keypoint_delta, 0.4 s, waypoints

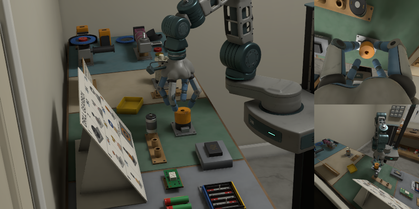R 32 729 1617, 0 100 -1, 38 0 93, 59, tips 0 -39 158, 39 0 158, 0 39 157, -39 0 158. Base. Camera 838, -2 41 91, 100 6 0

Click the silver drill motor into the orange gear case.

R471481482534500498467500501t500500500i500500500m500500500r500500500 B500500500
